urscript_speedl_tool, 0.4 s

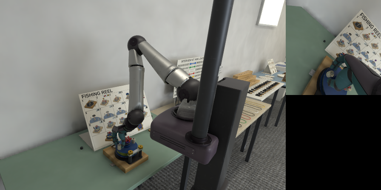R -91 619 868, 4 100 2, -69 1 72, 32, tips 15 23 124, 24 70 125, 6 71 125, -9 39 63, -21 40 57. Base. Camera 732, 2 35 94, 100 -6 0

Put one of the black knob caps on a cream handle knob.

speedl(in_tool([-0.142, 0.013, -0.099, 0.00, 0.02, 0.03]), a=5)
rq_move(169)
set_thumb([0.000, 0.000, 0.000])
set_index([0.000, 0.000, 0.000])
set_middle([0.000, 0.000, 0.000])
set_ring([-0.003, 0.001, 0.004])
set_little([0.001, -0.002, 0.006])
set_base([0.000, 0.000, 0.000])
